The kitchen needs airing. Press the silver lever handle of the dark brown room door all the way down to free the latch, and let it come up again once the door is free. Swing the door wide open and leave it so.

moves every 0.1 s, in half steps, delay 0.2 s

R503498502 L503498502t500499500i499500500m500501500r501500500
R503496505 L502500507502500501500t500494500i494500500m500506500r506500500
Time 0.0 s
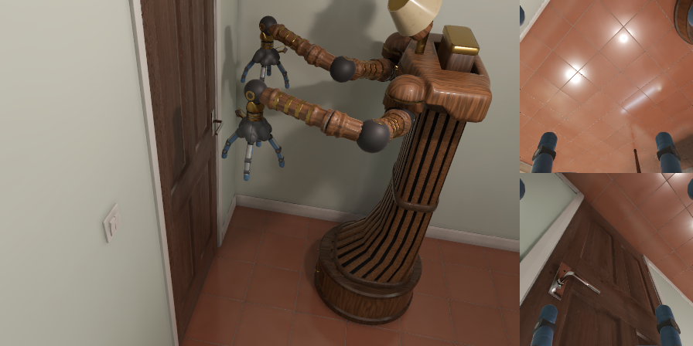C537 R516747759500600500483500401196t500390679i609500679m500609679r391500679e597695696 L507747597500600500517500599195t500610679i610500679m500390679r390500679e604690559

R503494512 L502506514502498504500t500488500i488500500m500512500r512500500
R504488524 L502516527504496508500t500489500i488500500m500512500r512500500
R506480538497502500500 L501528541509494512500t500491500i489500500m500511500r511500500
R508470555496504499500 L498540557513492515500t500494500i489500500m500511500r511500500
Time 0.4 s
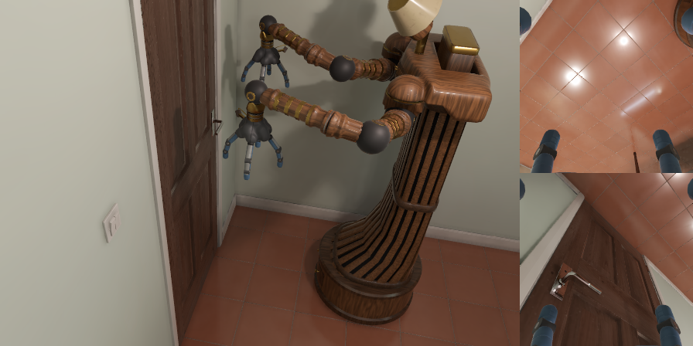C537 R516746760500600500483500401196t500390679i609500679m500609679r391500679e597695697 L507748599498600501516499599182t500601679i601500679m500399679r399500679e604690559

R507462569 L496550573515492520500t500495500i489500500m500511500r511500500e505546484
R506456581497502498500 L494554582517490524500t500495500i489500500m500511500r511500500e509550482
R508450590496504499500 L496556586519488525500t500493500i489500500m500511500r511500500e509558482
R509448596496506499500 L497558589519488525500t500492500i489500500m500511500r511500500e505566484
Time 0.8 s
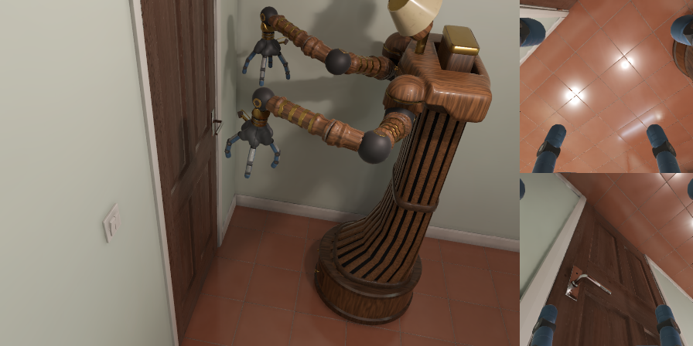C537 R517738775501600498481498402196t500390679i609500679m500609679r391500679e591689707 L505760615483598511510490599158t500592679i586500679m500414679r414500679e607700554

R509448596496504499500 L497558589519490525500t500491500i488500500m500511500r511500500e504570485
R509448596494504498500 L495558588520490526500t500491500i488500500m500511500r511500500e500570490
R510448594496504499500 L495556588520488526500t500491500i488500500m500512500r512500500e498570493
R509452589496504499500 L495554590519488525500t500491500i488500500m500512500r512500500e487574500
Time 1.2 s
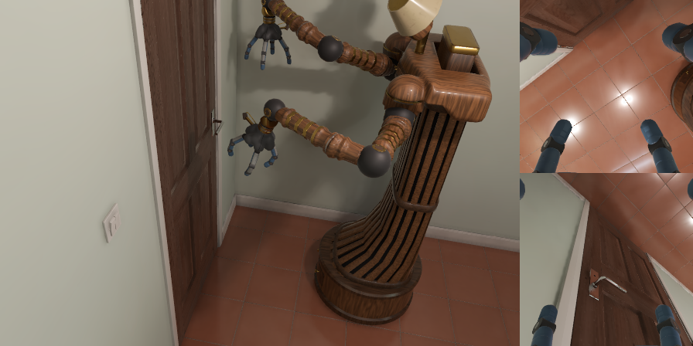C537 R519728793502600494478495403196t500390679i609500679m500609679r391500679e585683719 L503771632467592521504480598138t500583679i575500679m500425679r425500679e607709552

R509456583496504499500 L497554592519488525500t500491500i495500500m500505500r505500500
R507462569 L497554594519488528500t500491500i495500500m500505500r505500500
R507470556498502499500 L499552596519488528500t500489500m500503500r503500500e478612518
R507478536498502499500 L497542584517490524500t500498499i494500499m500506499r506500499e480608522
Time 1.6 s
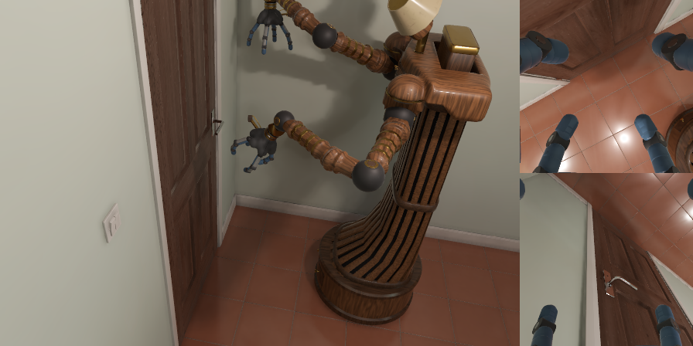C537 R520718811503600491475492404196t500390679i609500679m500609679r391500679e580676737 L501783651449581529500466594116t500572679i564500679m500436679r436500679e605725552

R504488521 L498532567514492518500t500489498i481500496m500519496r519500496e482596526
R504494511 L500526558512494517500t500496500i499500500m500501500r501500500e488602531
R504496508 L501524554510494516500t500492499i493500499m500507499r507500499e498628542
R505496507 L501522557510492516500t500501501i510500502m500491502r491500502e502644555
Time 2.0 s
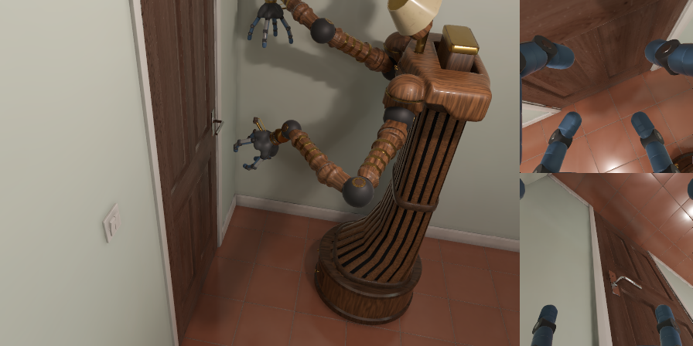C537 R520714818504599490474491404196t500390679i609500679m500609679r391500679e578674746 L499791668435568534500456590095t500562678i553500677m500447677r447500677e602747556

L502520560510492516500e505640565
L502520560510492516500i507500501m500493501r493500501e511630570
L499518563510492516500e514622577
L500518568512492517500e519620586
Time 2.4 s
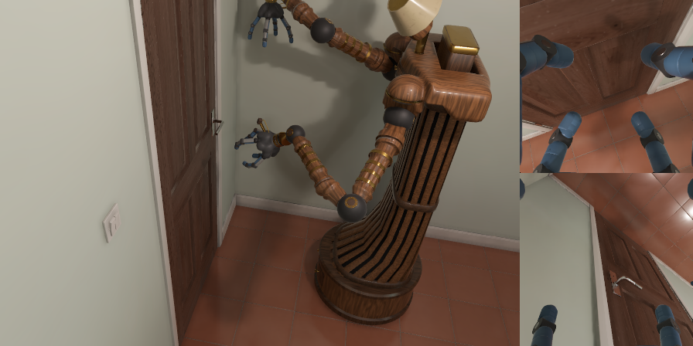C537 R521714819504599490474491404196t500390679i609500679m500609679r391500679e578674747 L499796682425556535500447585100t500561679i560500679m500441679r441500679e603782570

L500518571512492517500e526616594
L502514575512490520500e531610603
L503508581514490521500e536604612
L503504584514490521500e540596620
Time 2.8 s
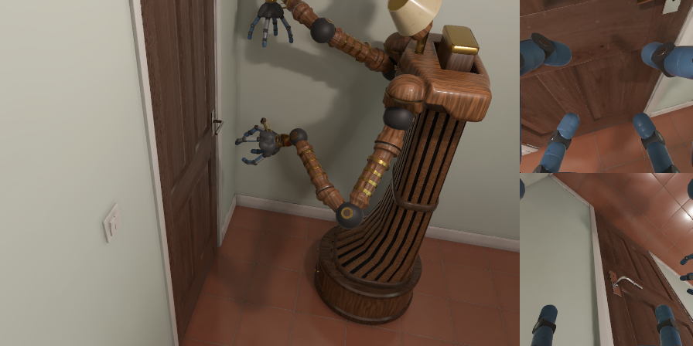C537 R521714819504599490474491404196t500390679i609500679m500609679r391500679e578674746 L498799695418545535502441580102t500561679i560500679m500439679r439500679e607800585

L504492589514490521500e539586629
L505482591514490521500e541576639
L508474580512492517500e544564636
L509468563510494513500e542548622
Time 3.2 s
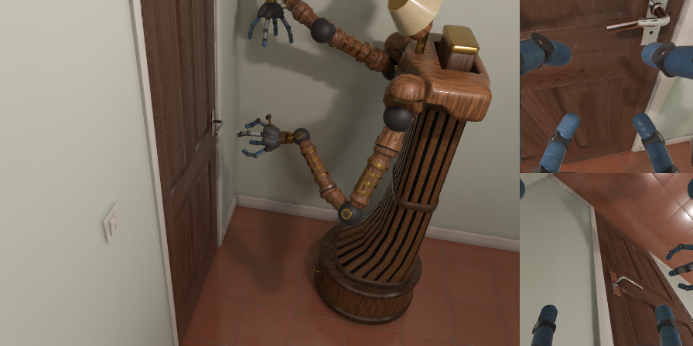C537 R521714819504599490474491404196t500390679i609500679m500609679r391500679e578674746 L498798714410529533506433574102t500561679i561500679m500439679r439500679e615821610

L506474541507496511500e530528585
L504482524e516512548
L503490510e504504521
R501498498 Le498502506
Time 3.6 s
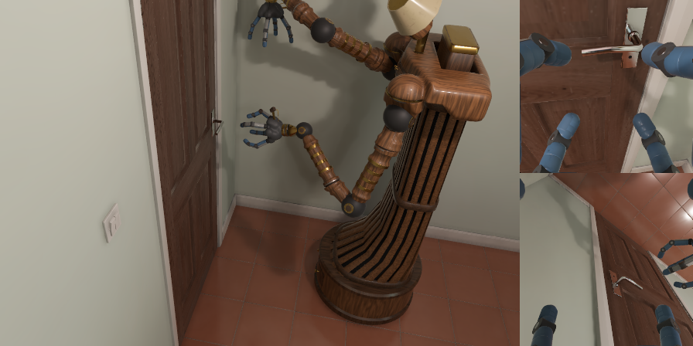C537 R521714819504599490474491404196t500390679i609500679m500609679r391500679e578674746 L499793726407520531508429570102t500561679i561500679m500439679r439500679e623831635

hold
L503498500502500501500
hold
hold
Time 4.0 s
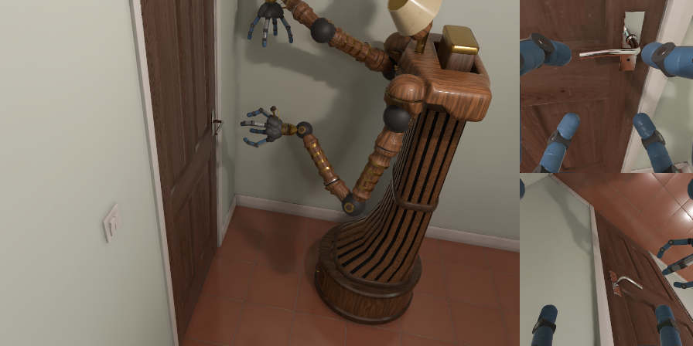C537 R520714819504599490474491404196t500390679i609500679m500609679r391500679e578674746 L499792726407519531509429570102t500561679i561500679m500439679r439500679e624832638

hold
R506498499 L503498500
hold
L504496498
hold
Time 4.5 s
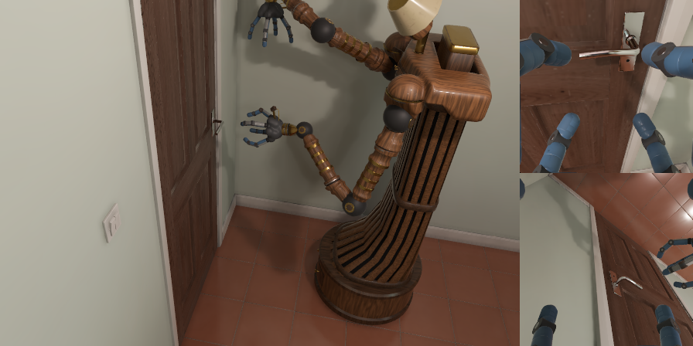C537 R521714819504599490474491404196t500390679i609500679m500609679r391500679e578674746 L499792726407519531509429569102t500561679i561500679m500439679r439500679e625832638

hold
hold
L499500502t500495500i495500500m500505500r505500500
L492500504t500489500i489500500m500511500r511500500e492498507
L484502508t500488500i488500500m500512500r512500500e492500517
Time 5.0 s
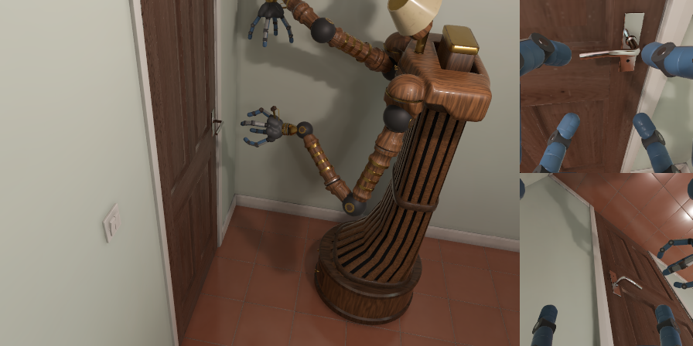C537 R521713819504599490474491404196t500390679i609500679m500609679r391500679e578674746 L499792726407519531509429569102t500561679i561500679m500439679r439500679e625832638

L477506510t500488500i488500500m500512500r512500500e488498519
L467510513499498502500t500488500i488500500m500512500r512500500e478496516
L460514515t500488500i488500500m500512500r512500500e469492514
L452516519t500497499i496500499m500504499r504500499e464490517
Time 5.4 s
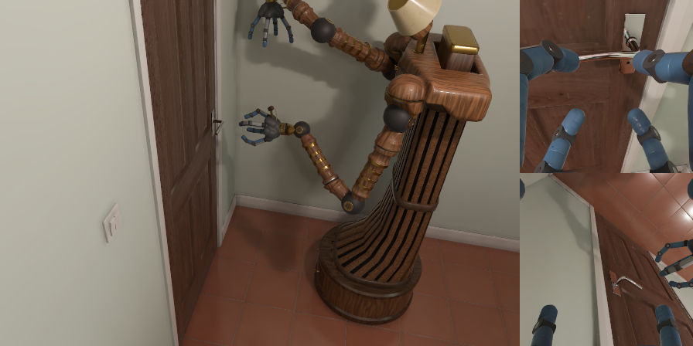C537 R521714819504599490474491404196t500390679i609500679m500609679r391500679e578674746 L495793728407519531509429569078t500549679i549500679m500451679r451500679e623832641

L446518521t500489496i484500494m500516494r516500494e462488523
L443520524500498500500t500497500i496500500m500504500r504500500e462488526
L444516522t500494498i491500497m500509497r509500497e462488529
L447512519t500488495i483500493m500517493r517500493e463486524
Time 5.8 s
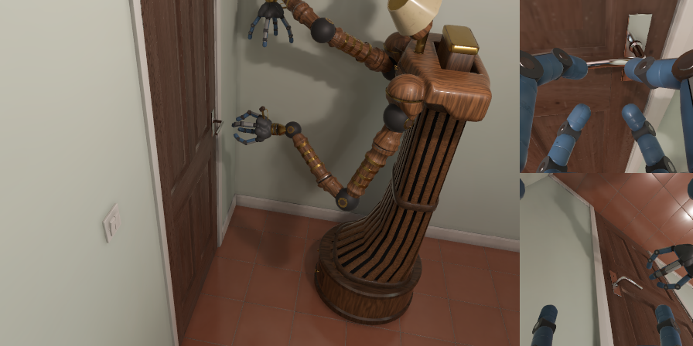C537 R521714819504599490474491404196t500390679i609500679m500609679r391500679e578674746 L484797732406519530508429570057t500539678i538500678m500462678r462500678e616830645

L449510516t500500501i500500501m500500501r500500501e464486520
L453508514t500495499i493500498m500507498r507500498e467486520
L460508512t500507504i510500506m500490506r490500506e473488522
L466504511t500499503i501500504m500499504r499500504e478490521
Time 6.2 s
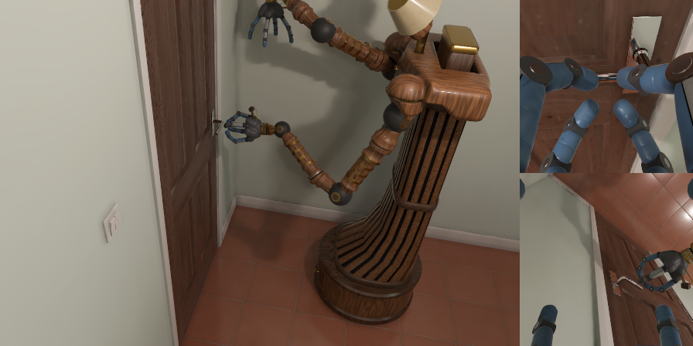C537 R521714819504599490474491404196t500390679i609500679m500609679r391500679e578674746 L472800736406519529507429570031t500527674i524500673m500476673r476500673e609828651

L470504509t500494503i496500504m500504504r504500504e483490522
L477504507t500490501i491500501m500509501r509500501e485492519
L481502505t500487500i487500500m500498500r513500500e486492515
L486502505t500494497i491500496m500509496r509500496e489494511
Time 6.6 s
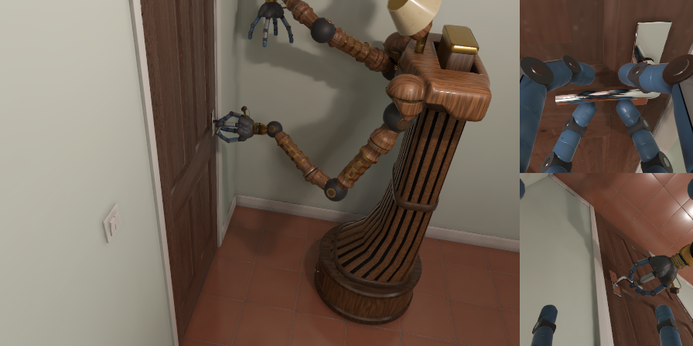C537 R521713819504599490474491404196t500390679i609500679m500609679r391500679e578674746 L463802739406519529507429570035t500527679i527500679m500473680r473500679e604825657

L492498504t500486493i480500489m500522489r520500489e493496512
L497500500502500501500t500498500i498500500m500502500r502500500e499500512
L500502500504500501500i501500503m500500503r499500503e503502510
L503504500508500499500t500507503m500496504e505502509
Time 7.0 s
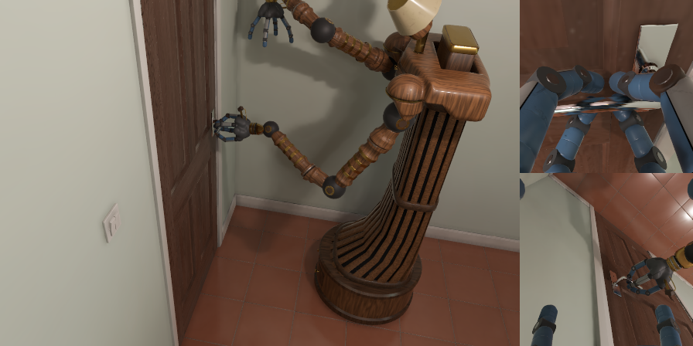C537 R521714819504599490474491404196t500390679i609500679m500609679r391500679e578674746 L460803740406519529508429570016t500517676i514500676m500481676r485500676e603825659

L504508501511500499500t500505501i502500502m500501502
L502514501514500498500t500497499i496500498m500504498r504500498e512504514
L499522504518500496500t500486494i484500490m500515491r516500490e514506518
L497528508522500497500t500499500i499500500m500501500r501500500e516506522
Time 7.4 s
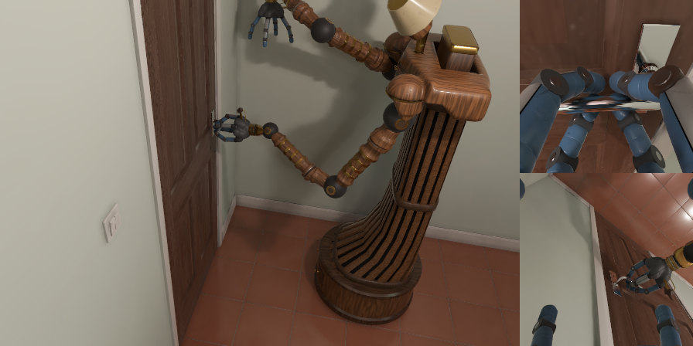C537 R521713819504599490474491404196t500390679i609500679m500609679r391500679e578674746 L459804740406518530507425566018t500519679i516500679m500482679r484500679e605826660

L498538509524500496500t500494496i491498495m500508496r507500496e522506530
L500542513524500496500t500489493i486497492m499514492r513499492e526506541
L501542518521500496500t500485491i482497489m500517489r517499489e527506547
L501544521521500496500i483498489e524504547
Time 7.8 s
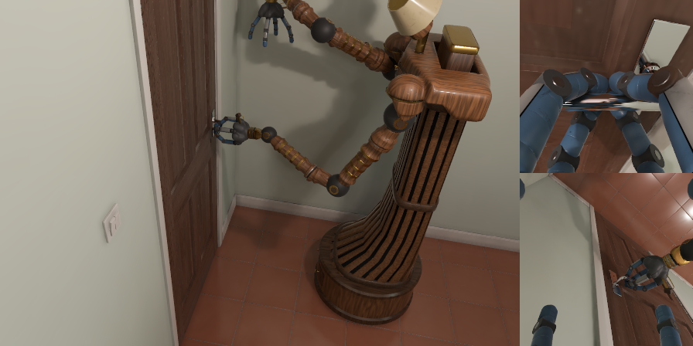C537 R521713819504599490474491404196t500390679i609500679m500609679r391500679e578674746 L458808741407515533505415553012t500519679i512502677m500487676r489501676e609827665

L504544524524500496500e524502547
R502498501 L507542526527500495500m499514491e525500545
L512540527527500495500m499515491r514497491e525500545
R503498502 L515540532527500495500t500486492i484497489m499515490r515497490e525498543
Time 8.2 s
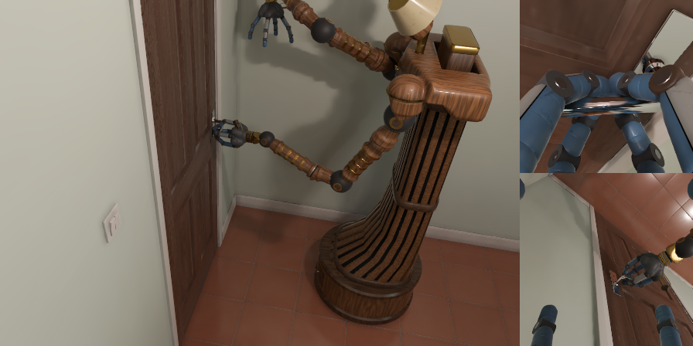C537 R521713819504599490474491404196t500390679i609500679m500609679r391500679e578674746 L456812744407511536502407536007t500517677i509503675m501490674r493503674e613827674

R505500504 L515536532522498497500e522498537
L512526527520498500500i482497488m499516489r516498489e517496534
R500500503 L506524528513498500500t500485491i480497486m499519487r518498487e509494530
L506524525507498501500i479497486r519498487e507494526
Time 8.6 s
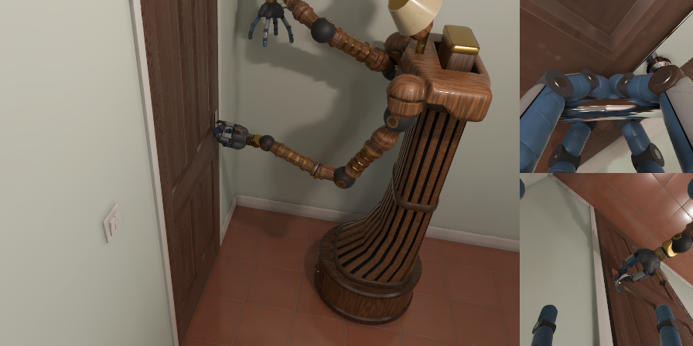C537 R521713819504599490474491404196t500390679i609500679m500609679r391500679e578674746 L458816748408508538498401515005t500515676i509503675m501490674r493502674e618827682

L506522522t500484491m499520486e506496522
L507520521499498502500i478497485r520498486
Lt500483490i477497484m499521485r521498485
hold
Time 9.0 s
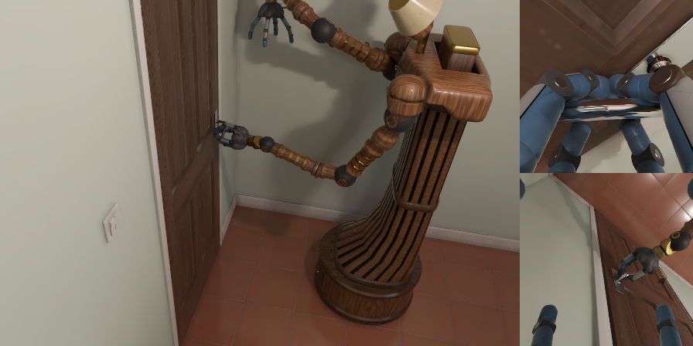C537 R521713818504599490474491404196t500390679i609500679m500609679r391500679e578674746 L458817749408506539496400506005t500515676i509503674m501491674r493502674e619827684

R502500501 L506520518t500484491i478497485m499520486r520497486
L512520517t500487493i483496489m499515490r515497490
L519520515498500503500t500490495i487496492m499511493r511497493
L533520513498502503500t500492496i489496494m499509495r508497495
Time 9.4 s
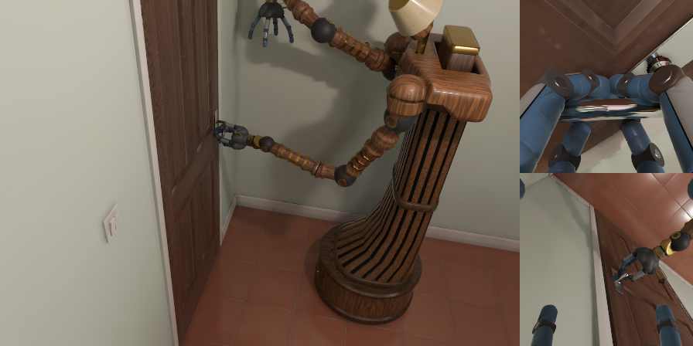C537 R521713818504599490474491404196t500390679i609500679m500609679r391500679e578674746 L458817749408506539496400506005t500515676i509504674m501491674r493503674e619827684

R502500504 L547518509496504505500t500493497i491496495m499507496r506497496
L564514499495506506500t500494498i492496496m499506497r505498497
R503500505 L577510489492510507500i493496497m499505497
L582500473483510509500t500495498r504498498
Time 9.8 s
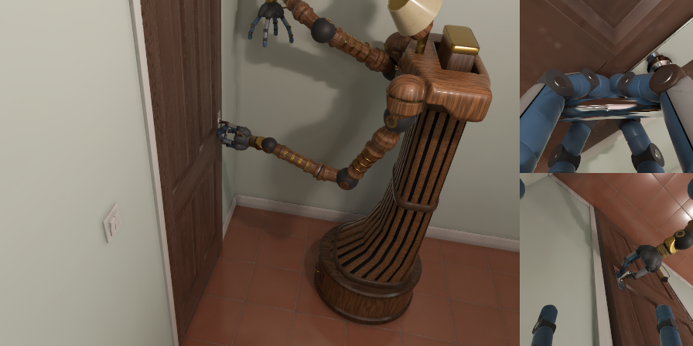C537 R521713818504599490474491404196t500390679i609500679m500609679r391500679e578674746 L463817748410507542496400506006t500516676i509504675m501490675r493502674e622829680

L582486460473510512500i495497498m499504498r503498499
L574478454468510515500t500497499i496497498m499503498r502498499
L565470452468510515500t500499500i497498499m499501499r500499500
L559468454468508515500i498498500m499500500r499499501
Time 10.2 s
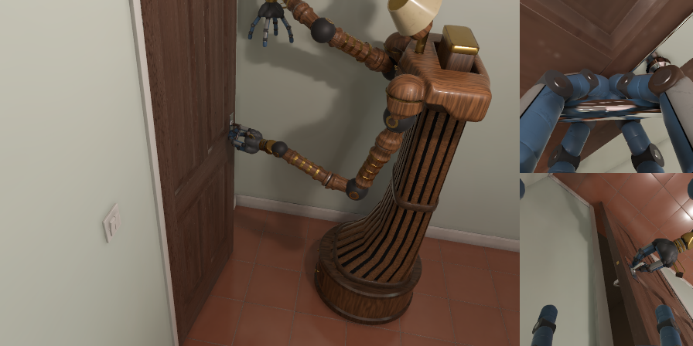C537 R521713819504599490474491404196t500390679i609500679m500609679r391500679e578674746 L479816741414509550500402518007t500515676i510503676m501489675r492501675e633835667

L555468456468508515500t500501500i500498500m499500500r498499501
L555470456468508515500t500501501m499499501r497499502
L557470456468510515500t500502501i501498501m499499501r497499502
L566474458470512515500m499499501
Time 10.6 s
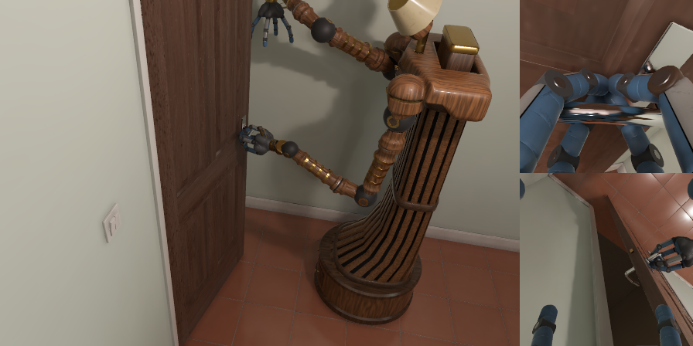C537 R521713819504599490474491404196t500390679i609500679m500609679r391500679e578674746 L492809731417514554512410542009t500515677i511502677m501487676r491501676e642837659

L573476458470514515500t500501501i506499502m500496502r493500502
R506498502 L583484453477516513500
L589490445487518507500m500497501r495500501e563496445
L590496441493518505500e568492439
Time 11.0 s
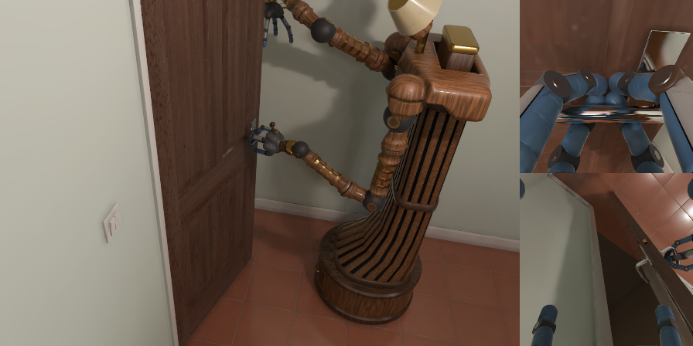C537 R521713819504599490474491404196t500390679i609500679m500609679r391500679e578674746 L506804722420518557526424560012t500517678i513501678m500485678r487500678e651837651

L589498435498520503500
L591500429500520500500i498499499
L587500428500518500500t500496498r502502499
L582500427500518500500t500495498m501502499
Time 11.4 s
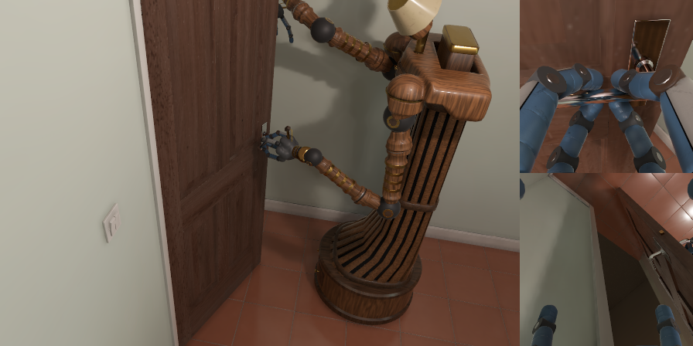C537 R521714819504599490474491404196t500390679i609500679m500609679r391500679e578674746 L524803709427519566536429560020t500521680i519501679m499481679r481499679e666836639

L579500425499518502500i497499499e565474449
L576500422499516502500m502502499r503502499e564472451
L573500420500514500500t500495498i497499499r503503499
L571500416499514502500m502503499
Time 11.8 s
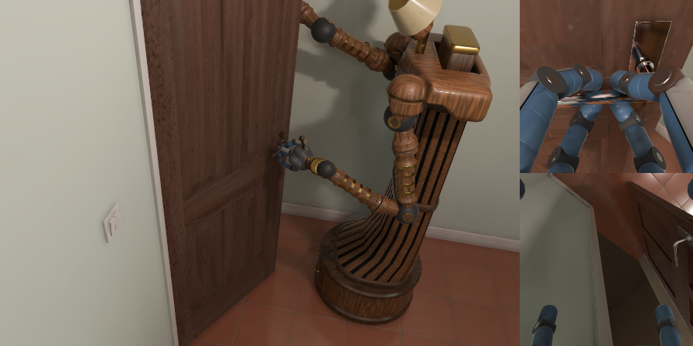C537 R521713819504599490474491404196t500390679i609500679m500609679r391500679e578674747 L544803691437519575545430555018t500519679i519500679m499481679r481499679e686829624

L568500413499514502500
L565500411499512502500
L560500410499510502500i497499498
L557500408500508503500r503502499e535478484
